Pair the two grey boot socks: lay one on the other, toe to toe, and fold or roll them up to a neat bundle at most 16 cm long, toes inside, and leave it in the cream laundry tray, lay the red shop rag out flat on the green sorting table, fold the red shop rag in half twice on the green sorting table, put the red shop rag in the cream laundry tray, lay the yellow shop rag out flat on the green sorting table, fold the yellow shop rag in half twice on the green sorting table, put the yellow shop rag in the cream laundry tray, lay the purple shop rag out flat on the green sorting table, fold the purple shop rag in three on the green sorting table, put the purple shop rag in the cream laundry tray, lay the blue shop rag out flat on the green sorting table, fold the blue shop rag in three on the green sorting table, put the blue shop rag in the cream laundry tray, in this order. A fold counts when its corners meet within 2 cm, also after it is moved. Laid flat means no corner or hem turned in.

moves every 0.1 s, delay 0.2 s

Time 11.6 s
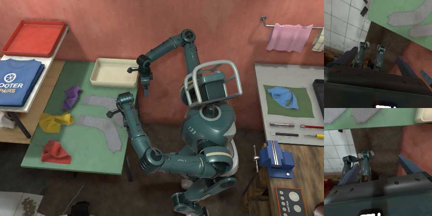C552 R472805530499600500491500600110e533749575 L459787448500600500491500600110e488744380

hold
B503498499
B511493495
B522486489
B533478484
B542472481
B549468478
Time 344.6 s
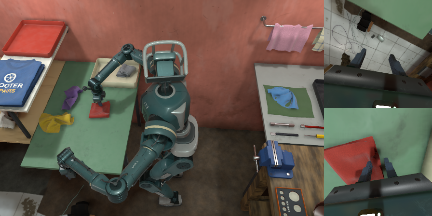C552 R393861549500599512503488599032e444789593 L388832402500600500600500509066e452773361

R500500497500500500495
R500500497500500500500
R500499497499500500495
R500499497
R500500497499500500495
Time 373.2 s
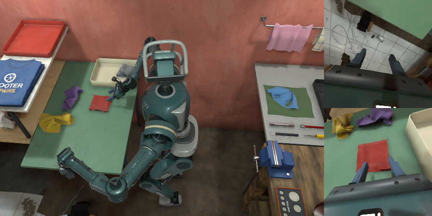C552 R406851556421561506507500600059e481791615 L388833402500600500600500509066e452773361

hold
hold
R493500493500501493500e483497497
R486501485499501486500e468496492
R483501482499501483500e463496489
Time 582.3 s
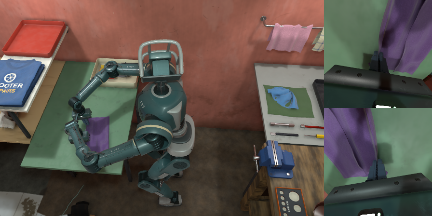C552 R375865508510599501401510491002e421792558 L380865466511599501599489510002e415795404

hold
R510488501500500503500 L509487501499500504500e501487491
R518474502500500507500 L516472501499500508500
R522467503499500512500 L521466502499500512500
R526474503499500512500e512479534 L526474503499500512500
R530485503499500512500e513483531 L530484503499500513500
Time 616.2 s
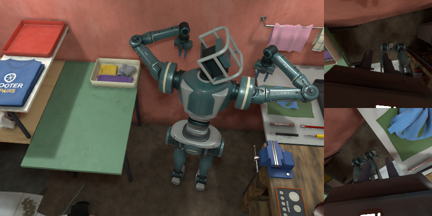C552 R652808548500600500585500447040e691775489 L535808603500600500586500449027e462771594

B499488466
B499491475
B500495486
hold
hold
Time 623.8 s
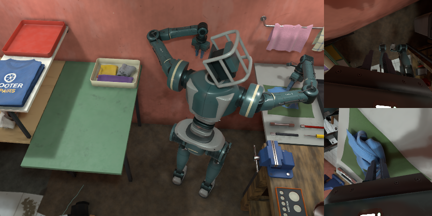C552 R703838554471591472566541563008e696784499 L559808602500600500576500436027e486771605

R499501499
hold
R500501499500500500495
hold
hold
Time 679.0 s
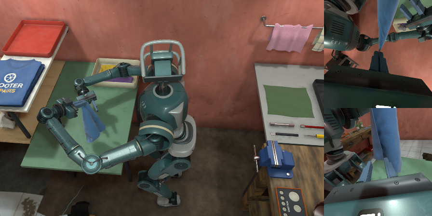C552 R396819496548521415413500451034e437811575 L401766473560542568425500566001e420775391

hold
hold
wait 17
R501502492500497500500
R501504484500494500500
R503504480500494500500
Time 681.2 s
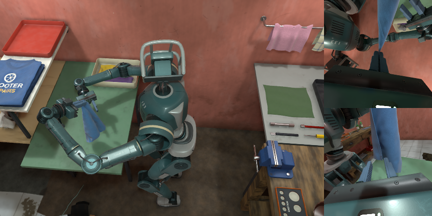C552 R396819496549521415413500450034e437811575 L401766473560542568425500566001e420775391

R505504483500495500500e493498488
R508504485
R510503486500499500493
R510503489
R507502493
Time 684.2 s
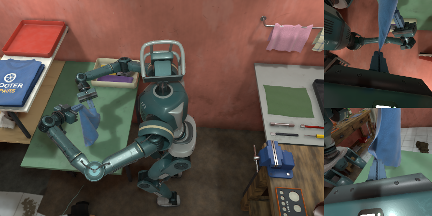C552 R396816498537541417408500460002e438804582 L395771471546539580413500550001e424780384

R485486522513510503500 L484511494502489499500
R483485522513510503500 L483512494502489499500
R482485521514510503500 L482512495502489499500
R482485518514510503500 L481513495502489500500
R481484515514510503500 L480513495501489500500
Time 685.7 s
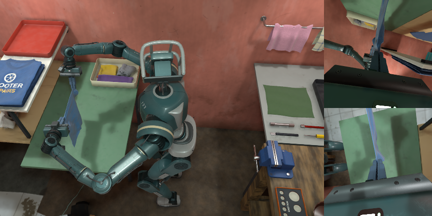C552 R369793520498591458400500504002e432768577 L368789465497534594400500497001e431790375

R500501501500500500500
hold
hold
hold
hold
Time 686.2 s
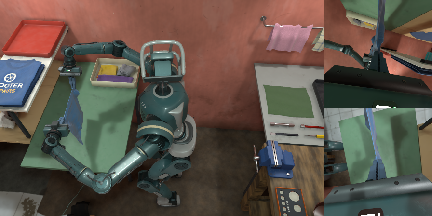C552 R369792520498591458400500504002e432768577 L368789465497534594400500497001e432790375

hold
hold
hold
hold
hold
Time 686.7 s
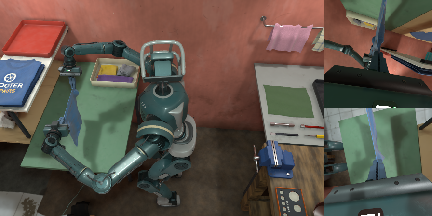C552 R369792520498591458400500504002e432768577 L368789465497534594400500497001e432790375

hold
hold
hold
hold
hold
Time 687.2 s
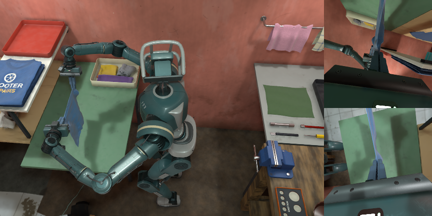C552 R369792520498591458400500504002e432768577 L368789465497534594400500497001e432790375

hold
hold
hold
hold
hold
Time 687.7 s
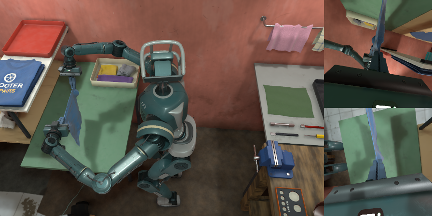C552 R369792520498591458400500504002e432768577 L368789465497534594400500497001e432790375

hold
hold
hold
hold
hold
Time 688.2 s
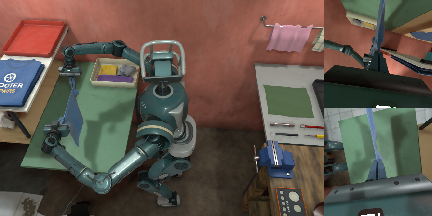C552 R369792520498591458400500504002e432768577 L368789465497534594400500497001e432790375

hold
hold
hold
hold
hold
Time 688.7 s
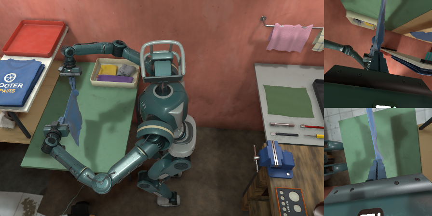C552 R369792520498591458400500504002e432768577 L368789465497534594400500497001e432790375

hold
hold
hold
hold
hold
R479501502503502506500 L477501501499502500500
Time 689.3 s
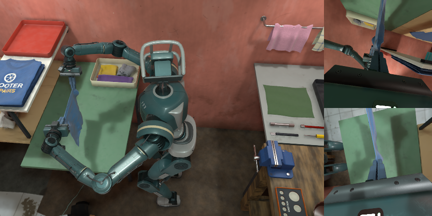C552 R369792520498591458400500504002e432768577 L368789465497534594400500497001e432790375

R460502503506504511500 L456503503498503500500e469490539
R456504504508505513500 L453505504497504499500
R466505503508505514500 L464505503497504500500
R481505502507505512500 L481507502497505503500
R493507502505503509500 L494509500497506507500
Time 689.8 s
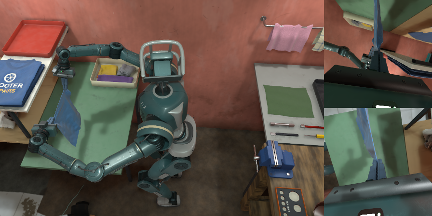C552 R355794521483593466402485509002e429766570 L352790466502536593400501502001e422787387

R504511501504502505500 L505513499497507510500
R512515500503501502500 L512516499496508512500
R517518500502500501500 L517518498496509513500
R519520501502500501500e509506519 L520520498496510514500
R519520501502500500500e509506517 L520520498497510514500
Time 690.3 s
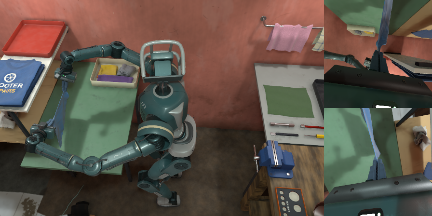C552 R355799521471592475404473512002e430767574 L352797466507542590402485514001e418787394

R519519500502500500500e508505514 L520520498497510513500
R519519500502500500500 L519519498498511512500
R519518501502500500500 L519519498498512512500
R519518500502499500500 L520519498498512512500
R520519500502499500500 L521519498498512512500
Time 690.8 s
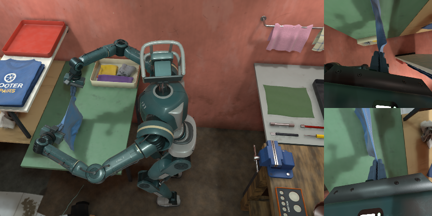C552 R364809521470593479405472511002e434770582 L362807466513549586413464533001e423793388

R521520500502500500500 L521519498498512512500e506504491
R521519500502500500500 L521519498498512512500
R521519500502500500500 L522519498498512512500
R521520500502500500500 L522519498498512512500
R522520500502500501500 L522519498498512511500
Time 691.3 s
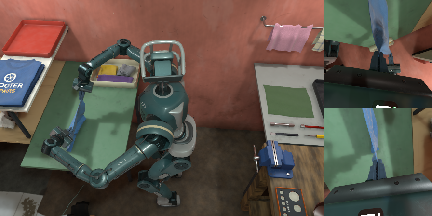C552 R374818521469593482405470509002e438774588 L373817466519555581432448551001e426796383

R522519500502499501500 L522519498498512512500
R522519500502499500500 L522519498498512512500
R521519499502500500500 L522519498498512512500
R520519500502500500500 L522519498498512511500
R520519500502500500500 L522519498498512511500
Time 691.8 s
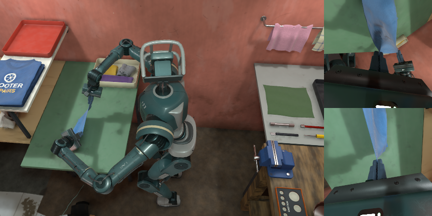C552 R385828521468594485405469508002e441778592 L385827465523562575457438565001e431800378

R521518500502500501500 L521518498499513510500
R521518499502500501500e504504503 L521519498500514509500
R521519500502500500500e504504503 L522520498501514508500e503503498
R521519500502500500500 L522520498501514508500e506504495
R521520500502499501500 L522519498500513508500
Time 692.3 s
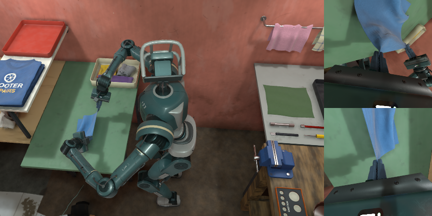C552 R396838521467594489406468507002e444781595 L396837464528568568485433573001e435803375

R521520500 L522519498500513508500
R521518499501500501500 L522520498501514508500
R521518499502500501500 L522519498501514508500
R520517500 L521518498500514508500
R519517500502500500500 L520516499500513508500
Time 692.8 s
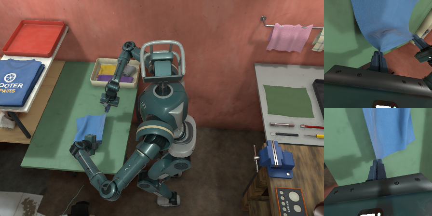C552 R408849521466594491406466505002e446786597 L408848464533572561514432572001e438806373

R518515500502500500500 L519515499501513508500
R518513499502500501500 L519514498501513508500
R517512499502499501500 L518512498500509505500
R516511499 L516510499499505503500
R514510499 L515510499499504502500
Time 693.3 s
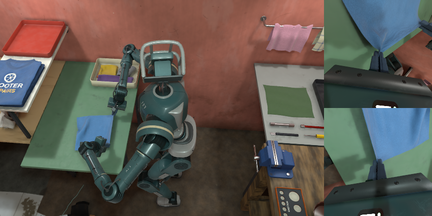C552 R418857520465593494406465503002e447791596 L419856463536576554540435565001e441809372

R514509499501499500500e499503499 L515509499499504502500
R514508499 L515508499499504501500
R512506499 L513507499499503501500
R507504500 L508504499500502501500
R502501500501500500500 L503501499500501501500
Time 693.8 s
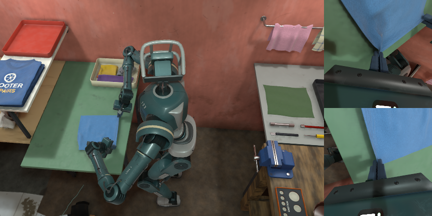C552 R425862520465594495406465501002e446795596 L427861463538578550546438563001e443810371

hold
hold
R503500501500499495510 L500499502500500500510
R506499501501499490518 L501498504500500500516
R506499500501499488500 L503497504
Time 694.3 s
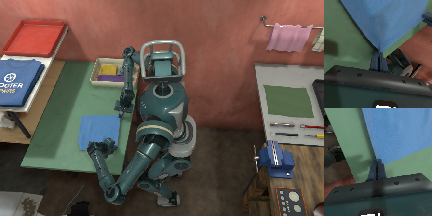C552 R427863520466594496406466501002e446796595 L428862463537579549548438563002e444810370

R505500500502499488509 L503498502
R502502500502500486500 L504499499
R500504500502500484503 L506500497
R500505500501500484500 L508500495
R500504500501500485500 L508500494
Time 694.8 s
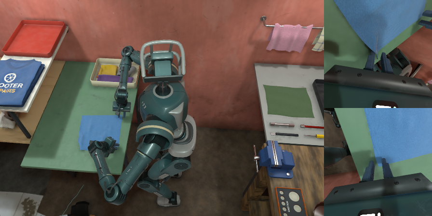C552 R429863520489599499401489499026e444793594 L430861464537579549548438563017e444810370

R503502500501500489500 L507500494
R507500500 L506500495
R511500500500500498500 L505500496
R513500500 L505500496
R513500500500500499500 L504500496
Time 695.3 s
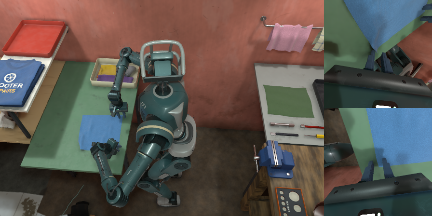C552 R431864520508600500400508499026e442793591 L434861461537579549548438563017e447809367

R511499500500500499503 L504499496500500500503
R507495501500500502500 L505494496
R504489501500500505505 L505487497500500500503
R503480500500500507500 L504478497
R502476500500500506500e500485503 L504473497e500486495
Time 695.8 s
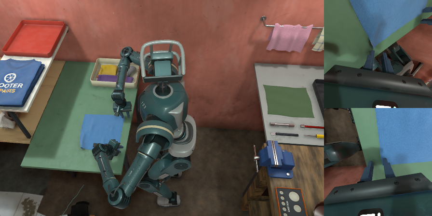C552 R436863520507600500400507499031e443793592 L436859459537579549548438563022e449807365

R501484500500500504500 L503482497
R500495500
hold
hold
R497494497 L486493495500504505500
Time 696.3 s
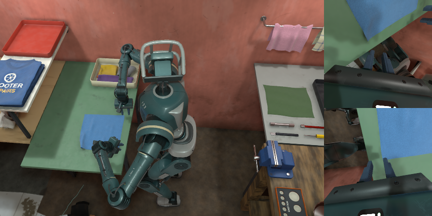C552 R437855520500600500400500499031e443789594 L438851458537579549548438563022e450803363

R494488495 L473487490499509510503
R492486494 L467486488499510512500
R492487494 L468489490499510512500
R493488495 L468491492499510513500
R494490496 L469492494499510513503
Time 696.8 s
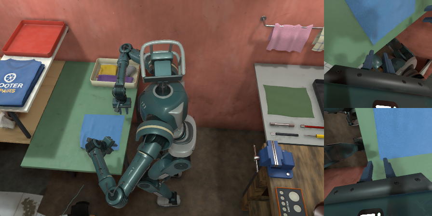C552 R434851518500600500400500499031e442787592 L427846454531584544562447557025e448801364

R495492496 L470494495498510513500
R496493497 L471495497498510512500
R497495498 L471496499499510512500
R498497499 L471498500499510513500
R499498499 L472500502500511512500
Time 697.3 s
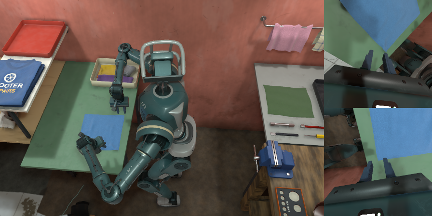C552 R432846516500600500400500499031e440784590 L411843451519591537582465544028e442799367

L473502504500512510500e489497509
R500500500 L473504506500513509500e488499511
L474505507501513510500
L475507509501513509500
L475509511500513509500
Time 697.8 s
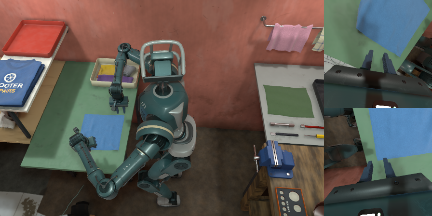C552 R431845516500600500400500499031e439784590 L396844452508594534595483524028e436799372

L475511513500513510500
L477511513501512509500
L487507508501507506500
L496503503
hold
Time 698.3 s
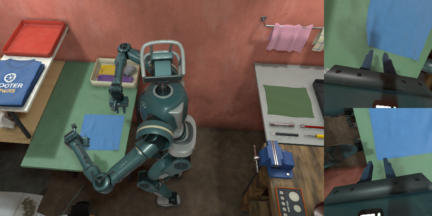C552 R431845516500600500400500499031e439784590 L383848458501594534600499501028e430802380

L500500500
L500500500500499499503
L499501500501494496500
L499502500502489492500
L499503500502487490500
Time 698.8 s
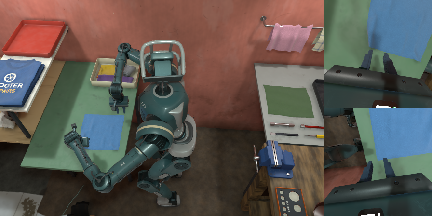C552 R431845516500600500400500499031e439784590 L383849459500594535600499502031e430802381

L499503500502487490504
L499502501502486490500
L499502500503486490500
L499503500503487490500
L498504499502487490504
